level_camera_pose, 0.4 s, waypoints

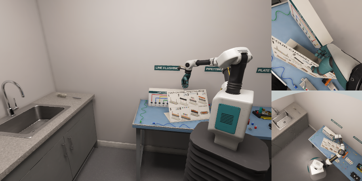R 502 444 1324, 8 87 -49, -14 49 86, 40, tips 15 19 124, 21 74 125, 4 75 125, -12 75 122, -28 77 109. Base. Camera 746, 0 34 94, 100 0 0
R625611581508587451486549586040t500500500i500500500m500500500r500500500l500500500 B500500500

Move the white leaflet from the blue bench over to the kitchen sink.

R626623576508587452486549586029t500504500i500497500m500496500r500496500l500496500
